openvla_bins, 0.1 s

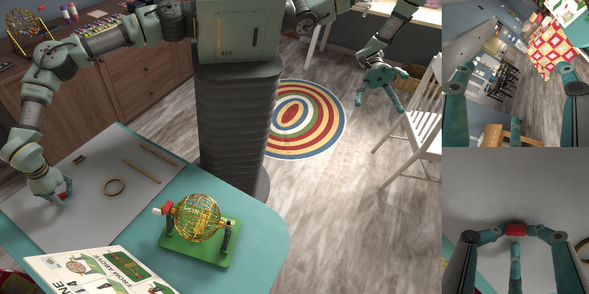R -539 173 862, -3 67 74, 100 -5 8, 31, tips 0 -25 146, 21 14 146, -17 10 144. L 525 -158 809, -12 78 -61, -91 16 39, 142, tips 0 82 147, 71 -41 147, -71 -41 147. Base. Camera 1591, 1 -67 -74

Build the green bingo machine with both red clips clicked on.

128 128 128 128 128 128 0 128 129 128 127 127 127 129 128 128 128 128 128 128 128 128 255 128 128 128 128 128 128 128 128 128 128 128 128
